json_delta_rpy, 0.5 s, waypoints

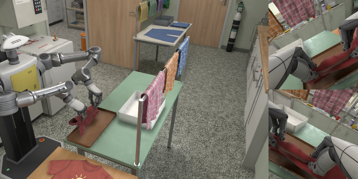R 593 -21 921, 0 17 -98, 100 1 0, 0, tips 16 36 133, 25 50 134, 4 51 136, -12 57 130. L 593 119 921, 0 -18 -98, -100 -1 0, 0, tips 16 -38 136, 26 -55 136, 9 -55 136, -11 -53 132. Base. Camera 1341 -991 1847, -33 79 -51, 92 40 4

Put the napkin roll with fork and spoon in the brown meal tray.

{"right": {"position": {"x": 27.4, "y": 0.3, "z": -17.6}, "rotation": {"roll": 0.0, "pitch": -0.1, "yaw": 0.0}, "thumb": {"thumb_x": 2.9, "thumb_y": 28.6, "thumb_z": -11.7}, "index": {"index_x": -5.4, "index_y": -14.8, "index_z": -7.2}, "middle": {"middle_x": 1.5, "middle_y": -8.9, "middle_z": -5.2}, "ring": {"ring_x": 0.4, "ring_y": -1.7, "ring_z": -0.8}}, "left": {"position": {"x": 26.8, "y": 0.3, "z": -16.8}, "rotation": {"roll": 0.0, "pitch": -0.1, "yaw": 0.0}, "thumb": {"thumb_x": 5.0, "thumb_y": -37.0, "thumb_z": -16.9}, "index": {"index_x": -6.3, "index_y": 19.9, "index_z": -9.3}, "middle": {"middle_x": -2.6, "middle_y": 10.9, "middle_z": -5.9}, "ring": {"ring_x": 0.1, "ring_y": 2.0, "ring_z": -0.7}}, "base": {"forward": 0.0, "left": -0.2, "turn_left": 0.0}}
